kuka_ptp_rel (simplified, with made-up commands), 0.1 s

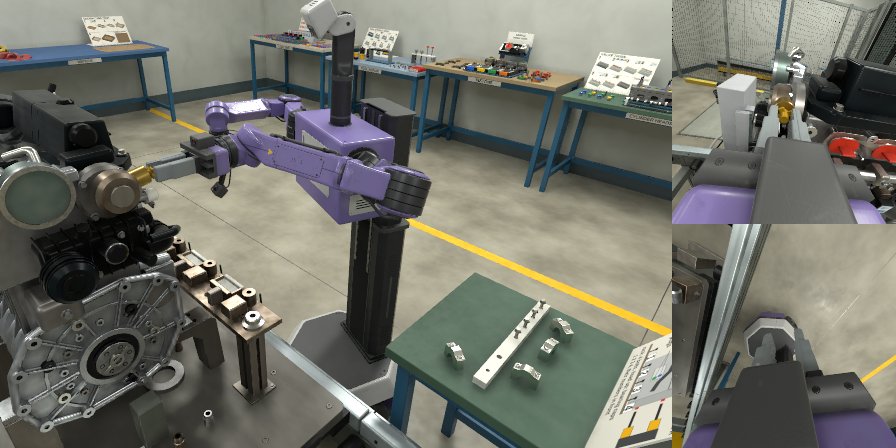R joints 98 109 88 134 53 117 -163, 318 -411 176, 0 1 -100, -50 -86 0, 30. L joints 141 67 60 123 2 86 -120, 588 328 502, 94 34 0, 34 -94 0, 18. Torso joints 668. Base. Camera 639 1137 823, -40 -77 -49, -90 44 3

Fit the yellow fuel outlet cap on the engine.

R: PTP_REL {A1 0.02, A2 0.23, A3 0.05, A4 0.14, A5 0.01, A6 0.01, A7 -0.09}
L: PTP_REL {A1 0.76, A2 0.49, A3 -0.06, A4 1.41, A5 -0.15, A6 1.24, A7 -0.56}
L: GRIP(26.3)
